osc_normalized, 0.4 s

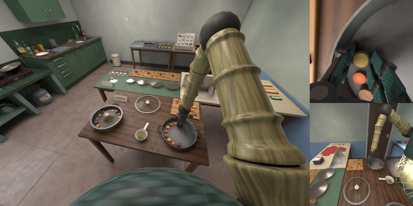R 664 -254 30, 16 -7 -99, -92 36 -17, 35. Camera 132 -4 803, 72 -3 -69, -4 -100 0

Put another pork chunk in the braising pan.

[0.002, 0.006, 0.047, 0.000, 0.000, 0.000, 0.22]
